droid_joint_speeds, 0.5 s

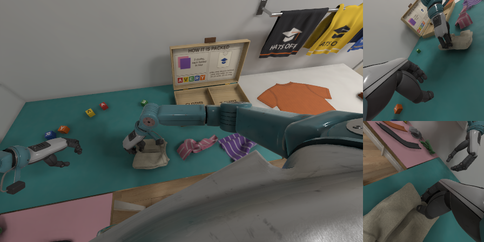R joints 49 16 -73 84 61 -55 -26, 408 35 842, 0 -4 -100, 12 99 -4, 1, tips 17 41 122, 22 56 124, 4 57 124. L joints 88 64 -114 105 89 -26 -15, 451 259 922, 0 0 -100, -63 78 0, 36, tips 15 -22 124, 21 -72 125, 4 -72 125. Torso joints 379. Base. Head -26 56. Camera 109 -32 1424, 50 -25 -83, -44 -90 0

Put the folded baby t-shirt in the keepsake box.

[0.03, 0.17, 0.08, 0.29, 0.02, -0.09, 0.13, 1.00, 0.000, 0.000, 0.000, 0.000, 0.000, 0.000, 0.000, 0.000, 0.000, 0.00, 0.00, 0.00, 0.00, 0.00, 0.00, 0.00, 0.63, 0.000, 0.000, 0.000, 0.000, 0.000, 0.000, 0.000, 0.000, 0.000, 0.000, 0.000, 0.000, 0.000, 0.00, 0.00]
